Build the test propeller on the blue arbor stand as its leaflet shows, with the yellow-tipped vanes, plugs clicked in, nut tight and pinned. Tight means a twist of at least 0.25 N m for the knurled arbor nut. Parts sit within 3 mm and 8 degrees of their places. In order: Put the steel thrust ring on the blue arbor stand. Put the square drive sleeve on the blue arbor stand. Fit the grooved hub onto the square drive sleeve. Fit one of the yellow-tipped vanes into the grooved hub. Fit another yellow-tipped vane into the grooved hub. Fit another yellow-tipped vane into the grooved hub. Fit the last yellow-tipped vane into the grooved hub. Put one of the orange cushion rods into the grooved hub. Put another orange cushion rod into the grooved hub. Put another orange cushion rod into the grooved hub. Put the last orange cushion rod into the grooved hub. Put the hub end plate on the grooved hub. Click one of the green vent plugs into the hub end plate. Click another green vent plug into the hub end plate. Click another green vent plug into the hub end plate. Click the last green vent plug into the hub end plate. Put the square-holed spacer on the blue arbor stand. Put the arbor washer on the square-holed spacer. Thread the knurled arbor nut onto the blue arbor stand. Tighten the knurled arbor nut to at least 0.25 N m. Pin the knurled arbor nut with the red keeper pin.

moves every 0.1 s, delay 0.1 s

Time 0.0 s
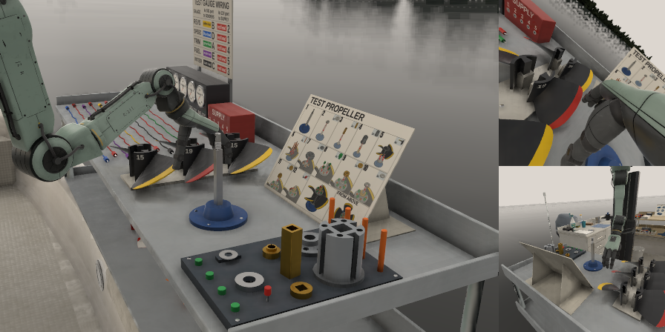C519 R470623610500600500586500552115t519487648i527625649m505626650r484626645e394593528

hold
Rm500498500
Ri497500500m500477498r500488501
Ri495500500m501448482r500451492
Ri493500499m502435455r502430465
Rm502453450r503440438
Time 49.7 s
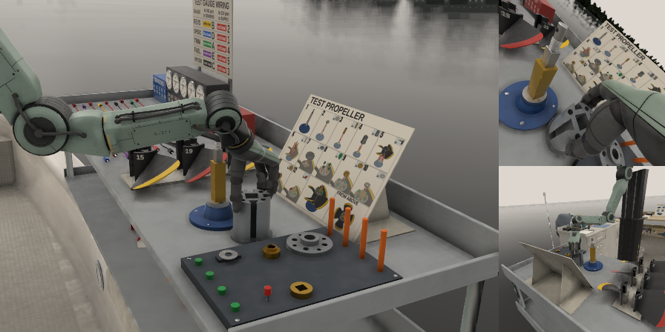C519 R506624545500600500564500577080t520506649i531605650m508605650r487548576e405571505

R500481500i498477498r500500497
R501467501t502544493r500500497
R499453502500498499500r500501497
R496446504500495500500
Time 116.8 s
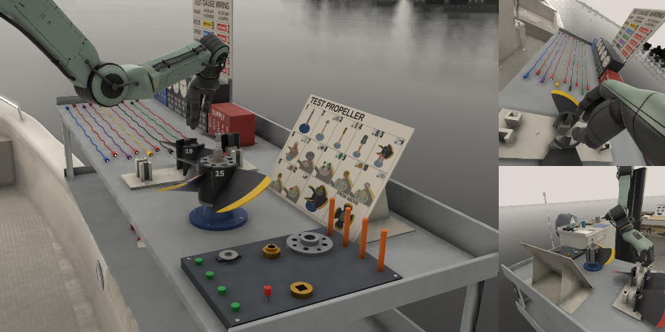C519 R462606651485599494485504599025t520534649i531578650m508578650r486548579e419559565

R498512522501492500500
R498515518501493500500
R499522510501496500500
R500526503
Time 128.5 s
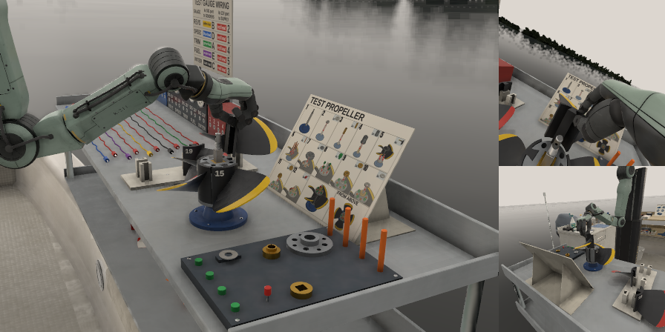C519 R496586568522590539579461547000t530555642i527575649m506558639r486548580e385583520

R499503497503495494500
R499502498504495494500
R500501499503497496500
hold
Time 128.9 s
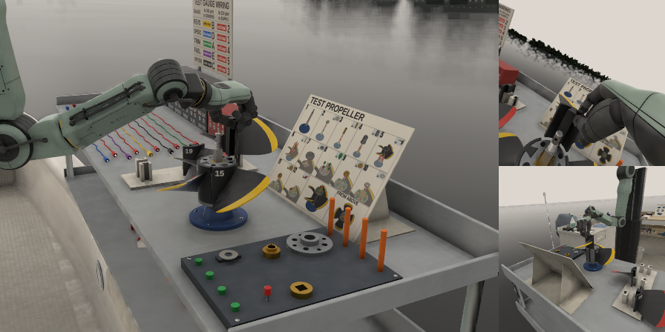C519 R496587567526586544572452551000t530555642i527575649m506558639r486548580e382583519

R500500500
hold
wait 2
R499502500
R499505500501500499500
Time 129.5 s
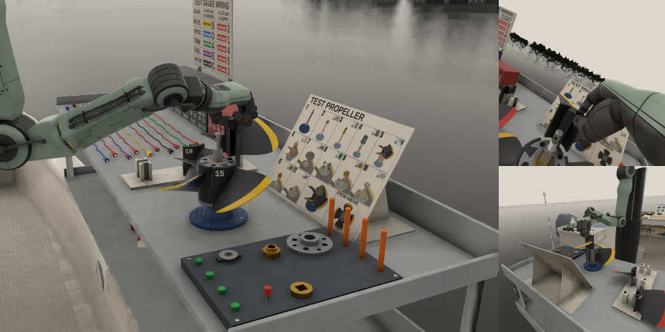C519 R496587567527585545571451551000t530555642i527575649m506558639r486548580e382583519

R499507500
R499507499
R500505499
R500504500
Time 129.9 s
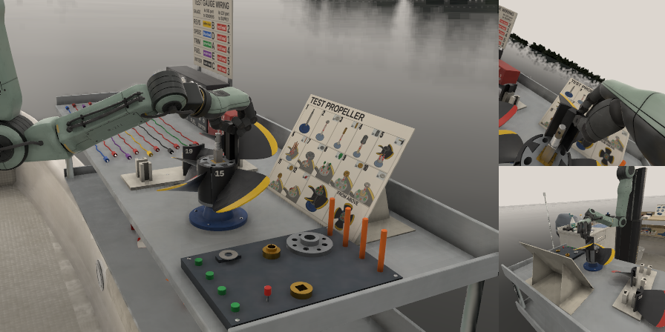C519 R496590567527585546571450551000t530555642i527575649m506558639r486548580e381583519

R500502500
hold
R500499500
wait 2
R500504500
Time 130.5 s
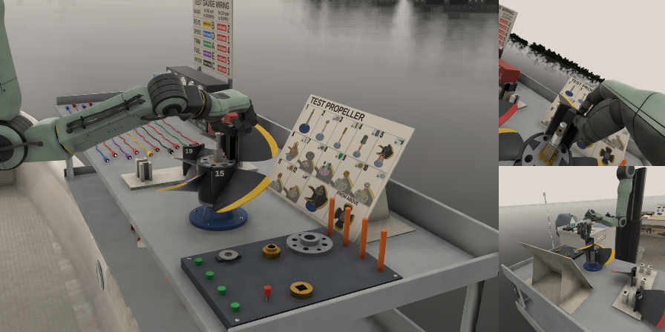C519 R496591567527585546571450551000t530555642i527575649m506558639r486548580e380583519

R499509500
R499515500
R500520500
R500523499
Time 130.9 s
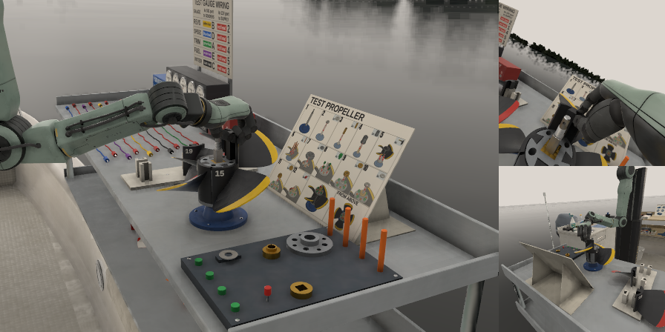C519 R496597567527585546570450551000t530555642i527575649m506558639r486548580e379583519

R499523499
R499518500
R500511500
R500504500
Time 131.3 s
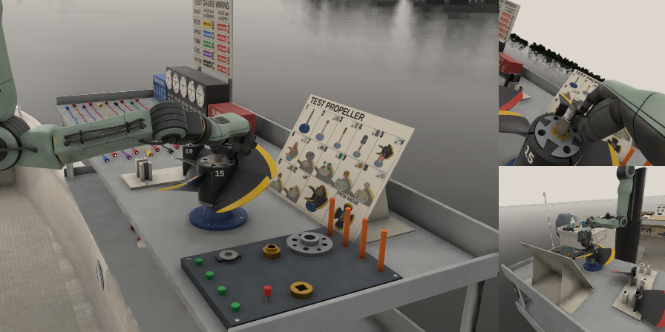C519 R496606567527585546571450551000t530555642i527575649m506558639r486548580e377583519

hold
hold
Rt491486501i500503500m499515508
Rt491481501i500504500
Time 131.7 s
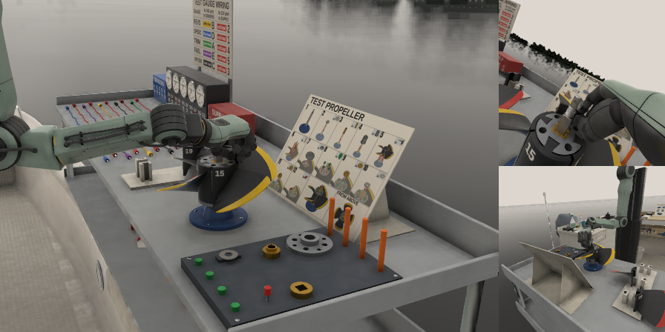C519 R496606567527585546570450551000t530555642i527575649m506558639r486548580e377583519

Rt491480502i500504500m499516508
Rt494476502m499514505
R499503499t498477503i500499500m500505502
Rt501477505i500498500m500500501
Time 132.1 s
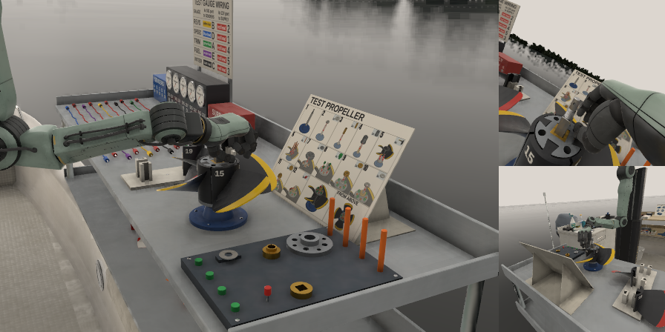C519 R496605567528584546570450550020t522540641i527579649m504578649r486548580e377583519

Rt504484507i500497500m500496499
R499506500m500497499
hold
hold
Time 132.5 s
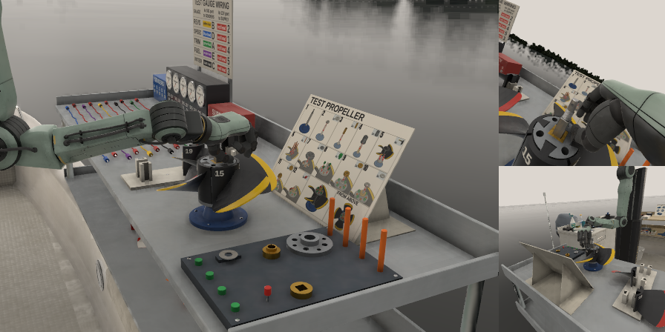C519 R497604567528584546570449550020t526537644i527576649m504575648r486548580e378583519

hold
R498504502
R498498502
R499487501
R499477501t500488503
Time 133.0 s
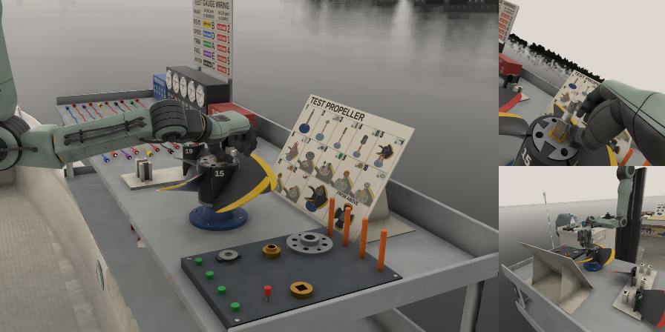C519 R496603567527584546570450550023t526533646i527576649m505575648r486548580e378583519

R499471500t500493501
R499471500i500499501m500499501
R500478500t500498500
R501487500
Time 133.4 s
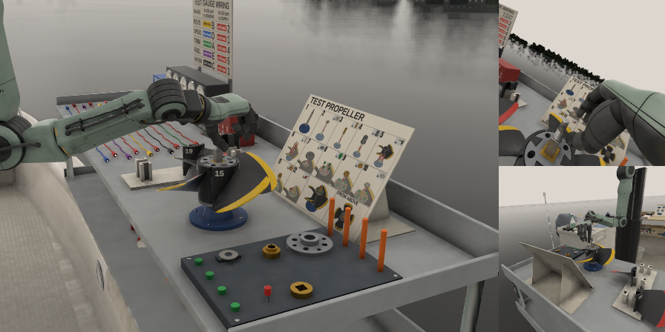C519 R496592567527585546570450550036t526520649i527576649m505575648r486548580e380583519

R501494500m501499501
hold
hold
hold
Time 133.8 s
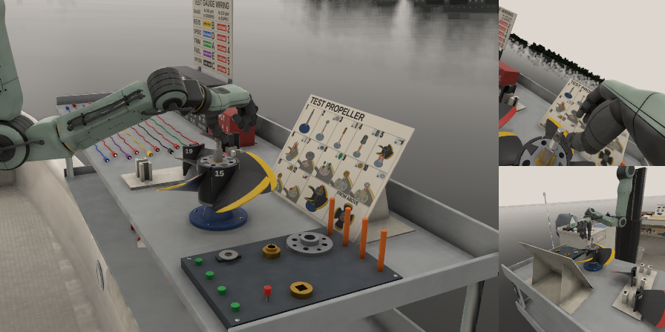C519 R496588567527585546570450550036t526519649i527575650m505574650r486548580e381583519

Rt498499501i500502501m500499499
Rt499492501i499515503m500491493
Rt497481502i497532503m501479471
Rt496475499i494540499m502480453
Rt495476497i494534495m502490453
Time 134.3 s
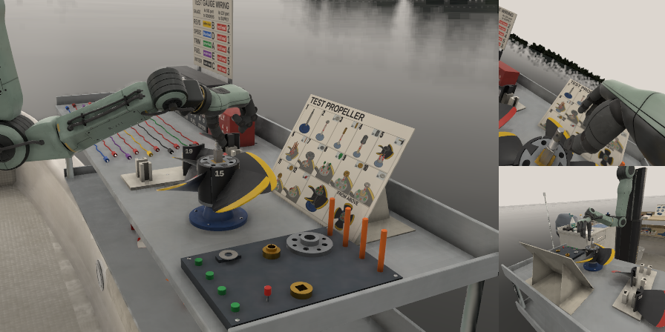C519 R496588567527585546570450550053t524506651i525599654m506556630r486548580e381583519

Rm501499474
Rm501500490
Rm500501495
hold
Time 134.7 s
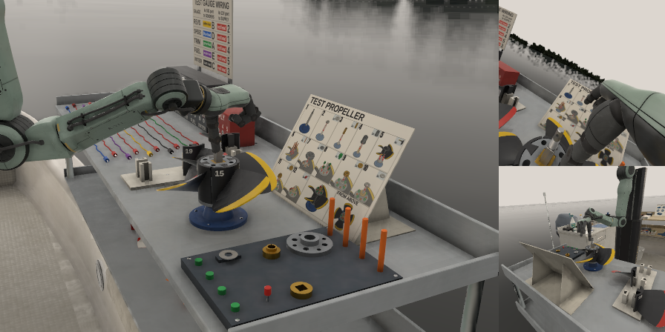C519 R496588567527585546570450550082t519487647i520625648m508551593r486548580e381583519

hold
hold
hold
R505501497498500501500t500507502i500492502
R510503494497501502500t500510502i500488502
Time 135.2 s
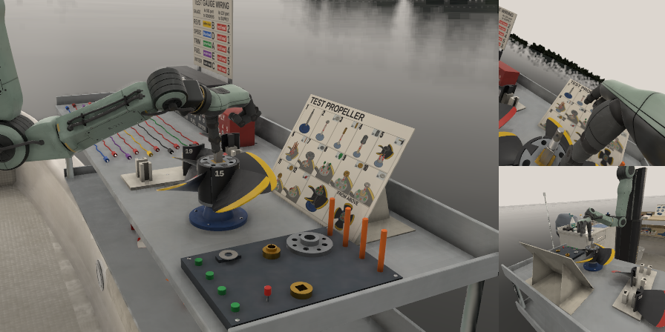C519 R496589567527585546571450551083t519487647i520625648m508553590r486548580e381583519

R516505492496502503500t500513501i500486501
R520506490495502503500t500511500i500488500
R522506488495502503500t500509499i500490500
R522506488495503503500t500508500i500490500
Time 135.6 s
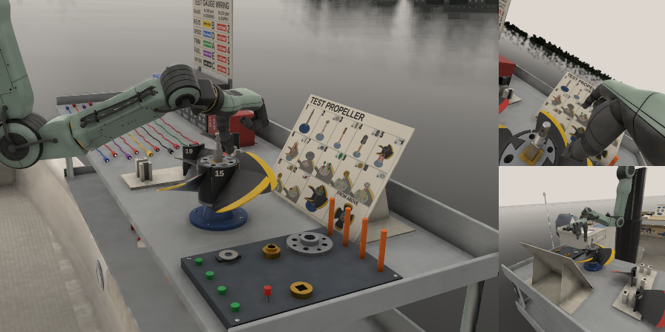C519 R504591563524589539574457552059t520502649i520607650m508553590r486548580e388582519

R521506489495503503500t500509500i500489500
R521506489495503504500t500510500i500489500
R521506489494503504500t500510500i500489500
R522506489494502503500t500510500i500489500
